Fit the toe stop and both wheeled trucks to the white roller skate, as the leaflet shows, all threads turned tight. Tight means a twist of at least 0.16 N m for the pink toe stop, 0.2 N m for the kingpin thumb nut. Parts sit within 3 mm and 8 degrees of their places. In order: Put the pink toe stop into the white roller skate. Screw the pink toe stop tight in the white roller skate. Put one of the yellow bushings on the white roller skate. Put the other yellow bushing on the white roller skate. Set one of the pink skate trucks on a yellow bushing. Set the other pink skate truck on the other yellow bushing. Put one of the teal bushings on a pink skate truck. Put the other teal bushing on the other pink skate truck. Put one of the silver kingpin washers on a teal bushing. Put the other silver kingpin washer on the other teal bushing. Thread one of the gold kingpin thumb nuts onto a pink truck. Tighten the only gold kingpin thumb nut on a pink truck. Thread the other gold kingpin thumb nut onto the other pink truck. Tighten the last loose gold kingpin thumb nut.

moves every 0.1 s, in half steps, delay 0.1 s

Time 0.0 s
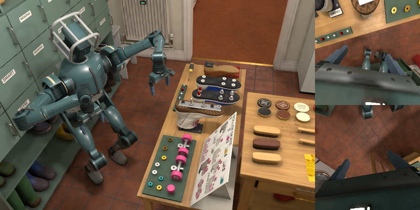C542 R397776515500600500570500571110e327732489 L488762572500600501430500428110e484719645

hold
R500496500 L500496500
R500488500e500488500 L500488500e500488500
R500478500e500476500 L500478500e500476500
R500468500e500466500 L500468500e500466500
R500458500e500460500 L500458500e500460500
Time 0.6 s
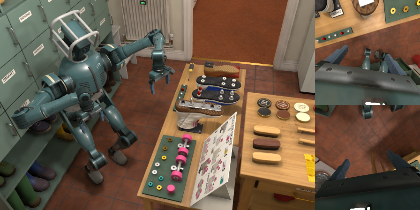C542 R397769515500600500570500571110e327727489 L488756572500600501430501428110e484714645

R500450500e501456501 L500450500e499456499
R500452500e501458501 L500452500e499458499
R500460500e500462500 L500460500e500462500
R500464500e500462500 L500462500e500462500
R500462500e500462500 L500462500e500462500
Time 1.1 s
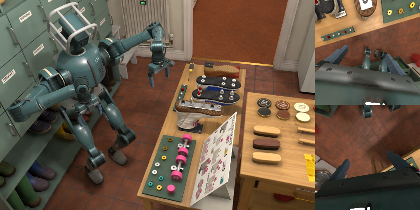C542 R397757515500600500570500571110e327716489 L488744572500600501430500428110e484703645

R500462500e500462500 L500462500e500462500
R500464500e500462500 L500464500e500462500
R500462500e500462500 L500464500e500462500
R500462500e500462500 L500462500e500462500
R500462500e500462500 L500460500e500462500
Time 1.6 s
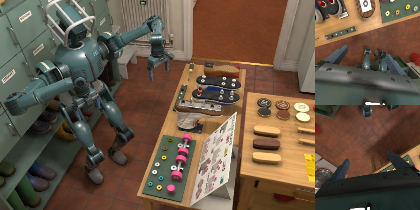C542 R397748515500600500570500571110e327705489 L488734572500600501430501428110e484692645

R500464500e500464500 L500464500e500464500
R500466500e500466500 L500468500e500466500
R500466500e500466500 L500466500e500466500
R500466500e500466500 L500466500e500466500
R500468500e500466500 L500466500e500466500
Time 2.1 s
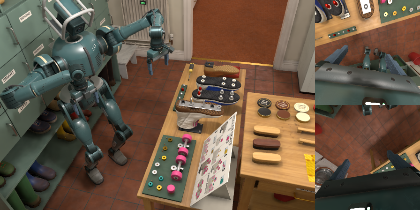C542 R397738515500600500570500571110e327695489 L488724572500600501430500428110e484682645

R500466500e500466500 L500466500e500466500
R500464500e500466500 L500466500e500466500
R500466500e500466500 L500466500e500466500
R500470500e500466500 L500470500e501466501
R500478500e499470499 L500478500e504468502
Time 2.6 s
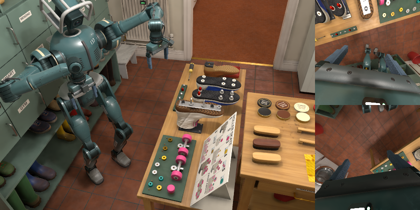C542 R397728515500600500570500571110e327686489 L488714572500600501430501428110e484673645

Re499482499 L500490500
hold
R500500500
hold
hold
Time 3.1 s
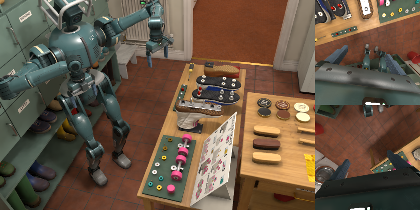C542 R397727515500600500570500571110e327683489 L488714572500600501430500428110e484671645

hold
B504501504
B513503513
B524507525
B535510536
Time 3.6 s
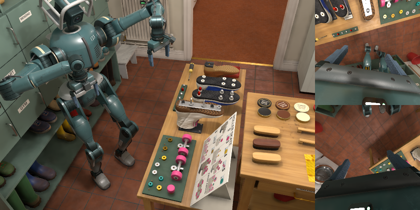C542 R405727513501600500567500574110e337683485 L494713574500600501433501426110e488670647

B544513545
B552515553
B557518559
B560519562
B561519563
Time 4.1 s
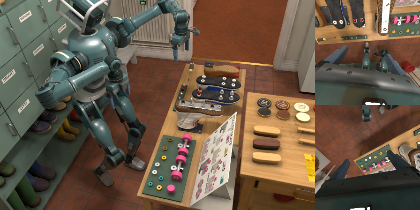C542 R458727512500600500549500587110e392683470 L531714591500600501452500412110e506671660

B559519562
B556518559
B551515553
B543513545
B534510536
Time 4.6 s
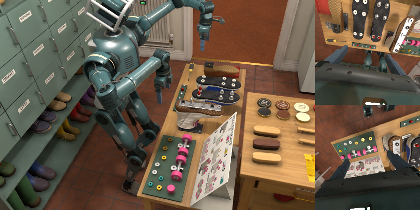C542 R504728521500600500530500595110e451683466 L560714613499600501471500404110e521671676

B524507525
B513504514
hold
hold
hold
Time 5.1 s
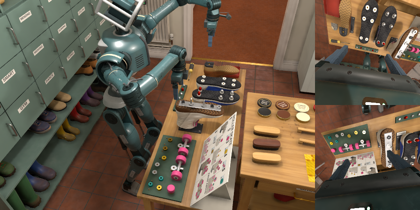C542 R512727524500600500526500596110e464683467 L563714618499600501475500403110e524671681

hold
hold
hold
hold
E499501
E484508
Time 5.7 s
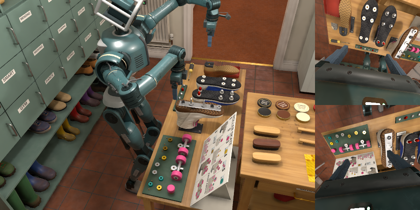C542 R511727524500600500526500596110e464683467 L563714618499600501475501403110e524671681

E457522
E430536
E417543
E428538
E455524
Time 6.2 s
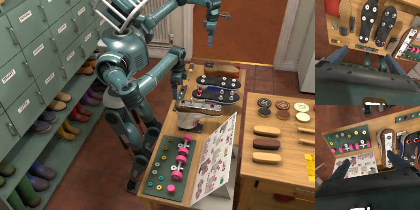C542 R512727524500600500526500596110e464683467 L563714618499600501475500403110e524671681

hold
hold
hold
hold
hold
hold
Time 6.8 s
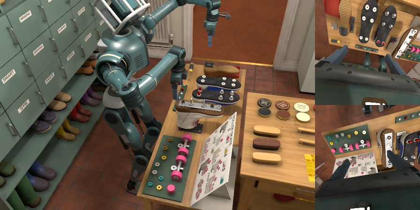C542 R512727524500600500526500596110e464683467 L563714618499600501475500403110e524671681

hold
R505506497503502500500
R518516490507506500500
R531532478513512501500
R542550463520520501500
R550568443522524500500
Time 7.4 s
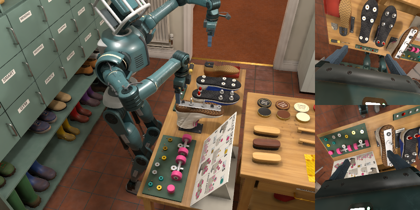C542 R519736517500599512537489592110e462689465 L563714618499600501475500403110e524671681

R550588421519530499500e469562480
R541608398514534500500
R525626372509538499500
R502638352502538499500
R471644340494536502500e440548488
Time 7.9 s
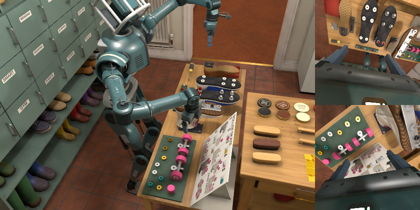C542 R525769484506598520565481573110e451704460 L563714618499600501475500403110e524670681

R443638335488534504500e443544491
R422624340483530507500
R409602356481522508500
R410580378481516508500
R423556407483512507500
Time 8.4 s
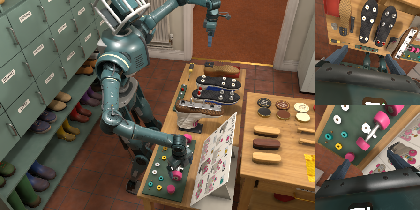C542 R505796448502600506580495559110e437711459 L563714618499600501475500403110e524670681

R447532442488508504500
R476514473494502502500
R491504491
R500500500
hold
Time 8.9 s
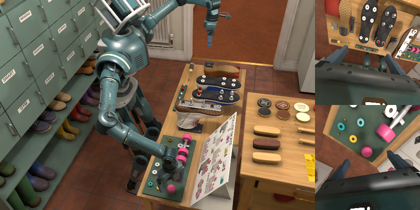C542 R498801440500600500582500557110e434712459 L563714618499600501475500403110e524670681

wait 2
R500508503500500500460
R498516504500500500460
R497526502498502501460
R497534502500502500460
R497536502500500500464
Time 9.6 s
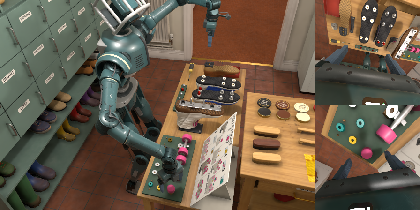C542 R498806441500600500583500556083e436713459 L563714618499600501475500403110e524670681

R500534500
R500528500
R500520500
R500512500
R500506500
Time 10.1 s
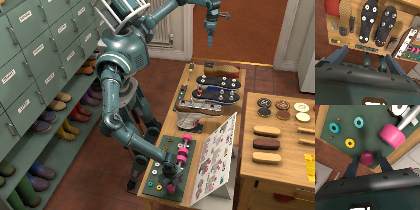C542 R498813441500600500582500557056e439716460 L563714618499600501475500403110e524670681

R500502500
hold
R500500500500500500460
R500500500500500500460
R500500500500500500460
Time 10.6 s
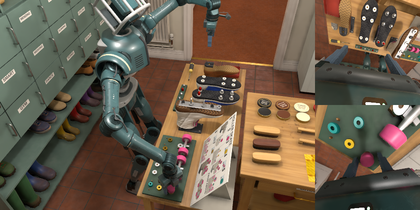C542 R497813441500600500582500557045e439717460 L563714618499600501475500403110e524670681

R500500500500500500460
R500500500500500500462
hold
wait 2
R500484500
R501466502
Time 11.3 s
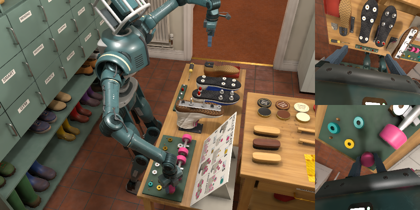C542 R497813441500600500582500557036e438716460 L563714618499600501475500403110e524670681

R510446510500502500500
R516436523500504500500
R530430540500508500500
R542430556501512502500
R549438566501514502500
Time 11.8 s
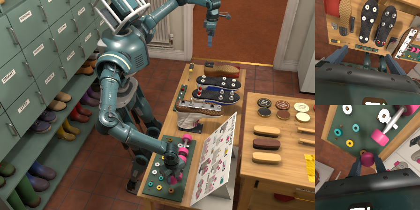C542 R504795449500600500586500551018e436711459 L563714618499600501475501403110e524670681

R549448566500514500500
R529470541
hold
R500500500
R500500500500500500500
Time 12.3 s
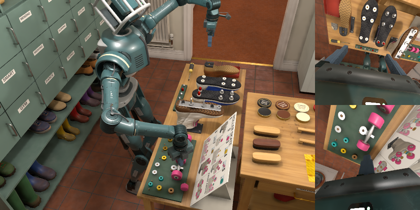C542 R510787458500600499589500546000e439710459 L563714618499600501475501403110e524670681

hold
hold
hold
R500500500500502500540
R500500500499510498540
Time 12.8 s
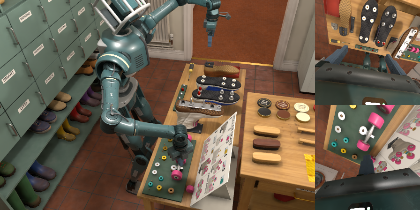C542 R510787458500600499589501545000e439710459 L563714618499600501475501403110e524670681

R502502499500520497540
R502504496499532496535
R503506493498544494500
R503510490500554493500
R505512489501562492500
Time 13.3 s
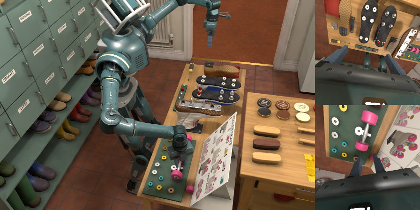C542 R511788457503600498598497518041e438711459 L563714618499600501475500403110e524670681

R507516485503564490500
R507520483503564490500
R509522481503564490500
R511522480505564489500
R510524479505564489500
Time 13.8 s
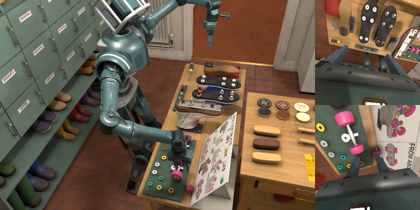C542 R513794453511599497590489458044e438713459 L563714618499600501475500403110e524670681

R510524479505564489500
R510524479506564488500
R510524479509564489500
R511522480511564488500e510502500
R510520483511564488500e506502501
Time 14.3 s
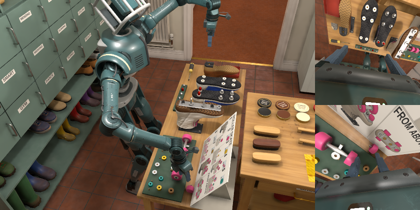C542 R516800447519598495547486413044e439715460 L563714618499600501475500403110e524670681

R507516483511562488500
R505516487512560489500
R505512489512556489500
R504506492510548490500
R501504494507538493500
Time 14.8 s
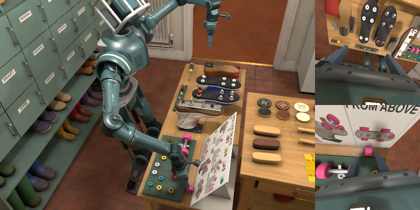C542 R518804443526596493487496401044e439717460 L563714618499600501475500403110e524670681

R500502497505528494500
R500500500505518497500
R500500500503508498500
hold
R500500500500502500500
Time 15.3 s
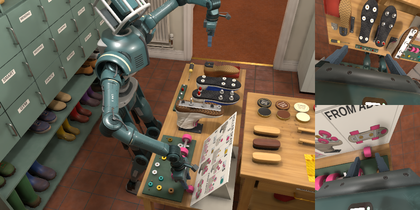C542 R518805443528596492473500404044e438717460 L563714618499600501475500403110e524670681

hold
hold
R503512500
R506522498500502500500
R506530498
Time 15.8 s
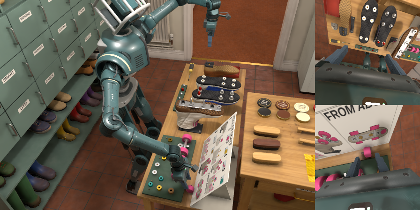C542 R518806443528596492472500404044e439718460 L563714618499600501475500403110e524670681

R509532499500502500500
R506528498500502500500
R504522499
R503514498
R503508500
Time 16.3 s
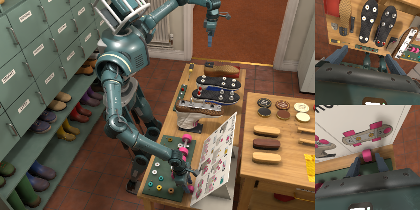C542 R520814442528596491470500405044e443722462 L563714618499600501475500403110e524670681

hold
hold
R499500498500500500460
R500500497500500500460
R502500499500500500460
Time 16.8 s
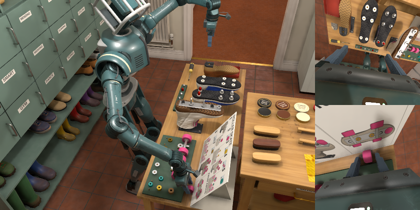C542 R520814442528596491470500405037e443722462 L563714618499600501475500403110e524670681

R501500502500500500467
hold
hold
hold
hold
R496486501
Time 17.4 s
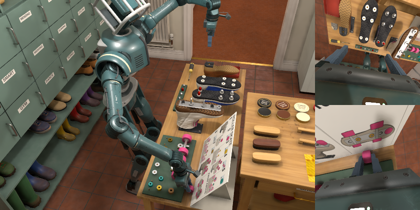C542 R520814442528596491470500405023e444722462 L563714618499600501475500403110e524670681

R491472501
R483458504495500503500
R475450510490502507500
R468450513484502511500
R463452516477502516500
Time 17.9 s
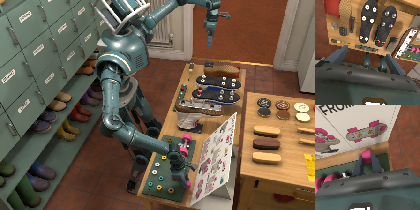C542 R514802444521596481469488406023e436715460 L563714618499600501475501403110e524670681

R457460523472502519500
R455466527471502518500
R453472530471504518500
R452482536472504519500
R453492540472502519500
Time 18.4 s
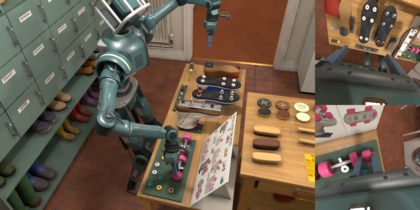C542 R502794452506590457471461413023e433713459 L563714618499600501475501403110e524670681

R453502545472502519500
R457512547472504519500e541522506
R463520548472504519500
R469526546472504519500
R472536547472504519500
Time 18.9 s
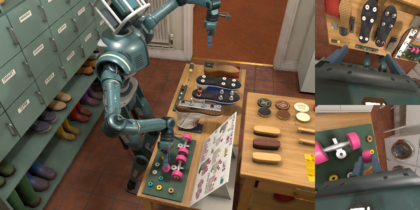C542 R490799466488573433479432430023e444721462 L563714618499600501475501403110e524671681

R477540540477502516500
R484542533483502514500e552542529
R490538524e543524523
R497532517e525514514
R499522508500500500500
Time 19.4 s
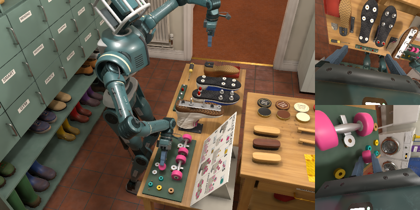C542 R487808473481564426484423438023e457730468 L563714618499600501475501403110e524670681

R500512503
hold
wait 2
R501502502
R500504500
R500506500
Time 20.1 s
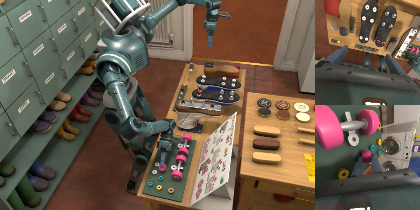C542 R487810473481564426484423438023e457732469 L563714618499600501475500403110e524670681

R500506500
R500506500
R500504500
R500504500
R500504500
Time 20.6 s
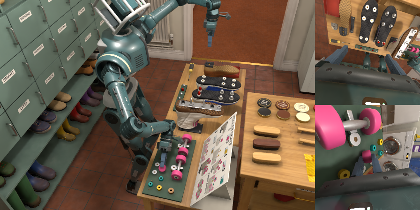C542 R487812473481564426484423438023e458732469 L563714618499600501475500403110e524670681

hold
R498502501
hold
R500500500
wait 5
R500500500500500500510
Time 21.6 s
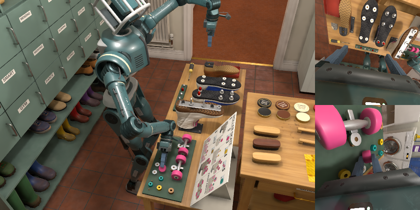C542 R487812473481564426484423438023e458733469 L563714618499600501475500403110e524670681

R500500500500500500508
hold
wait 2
R500498503
R501496504e507494500
R502490510e516488501
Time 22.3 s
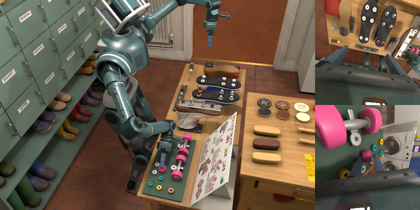C542 R487812474481564426484423438031e458732469 L563714618499600501475501403110e524670681

R505484518e521484502
R506480523504498502500e522478500
R506478523511494505500e513474494
R504476517522486507500
R503474508534478513521
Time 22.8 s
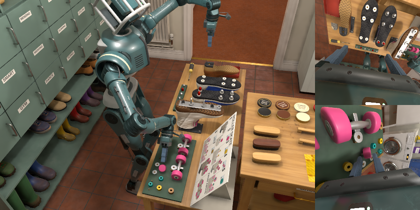C542 R489805479484572433493431428031e461726468 L563714618499600501475500403110e524670681

R500476497543470516500
R499480491550464516500
R495484486555458513500
R495488482555454508500
R494492477554450504500
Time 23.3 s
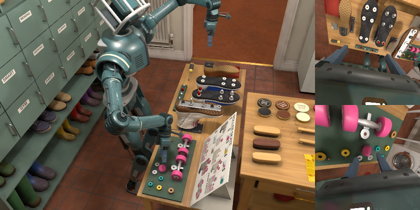C542 R488801476493595470532474409052e439712459 L563714618499600501475500403110e524670681

R494494475554448501500
R496498476553448495500
R495502479549448490500
R493506480546450485500
R495510482543452482500
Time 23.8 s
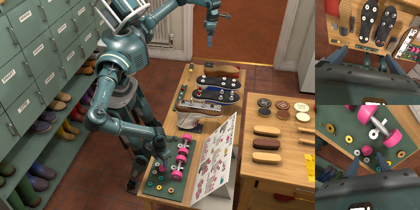C542 R486801470503599512568507427052e422706459 L563714618499600501475500403110e524670681

R497512485543454477500
R498516490543454475500
R497518492541456471500
R498516494535462470500
R500514497529468472500
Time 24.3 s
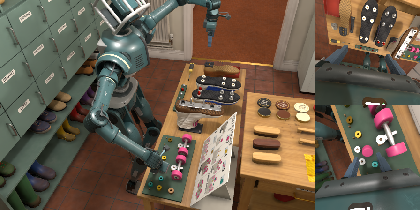C542 R485805467513583554594506467052e426709459 L563714618499600501475500403110e524670681

R500510500521478478500
R501504502512488486500
R501502502505494494500
hold
hold
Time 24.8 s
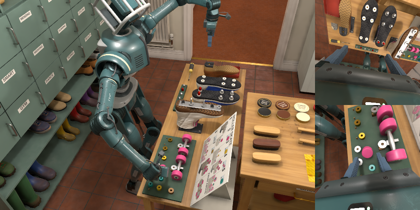C542 R486806467516577562597500475052e430713459 L563714618499600501475500403110e524670681

R498500501500500500500
hold
hold
hold
R503508508
R504518517500498500500
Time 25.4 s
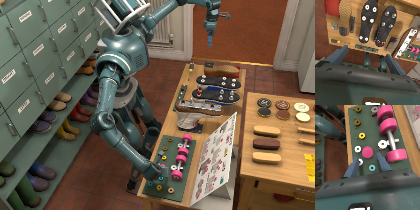C542 R486808468516577562597500476052e430713459 L563714618499600501475500403110e524670681

R506524523500496500500
R506526523e520508501
R505524521
R506518515
R502512510
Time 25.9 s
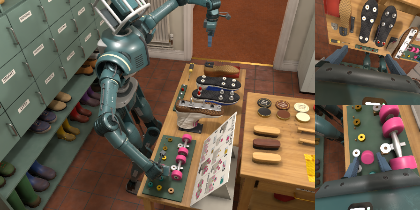C542 R487813473515577563597500477052e434716459 L563714618499600501475500403110e524670681

R501506504
R500502503
hold
hold
R500500500500500500460
R500500500500500500460
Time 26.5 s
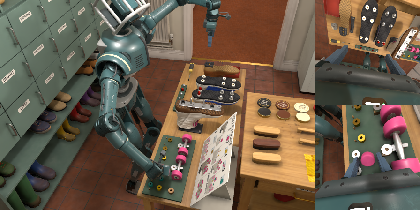C542 R487814474515577562597500477052e434716460 L563714618499600501475500403110e524670681

R500500500500500500460
R500500500500500500460
hold
hold
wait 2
R500486497490500502500
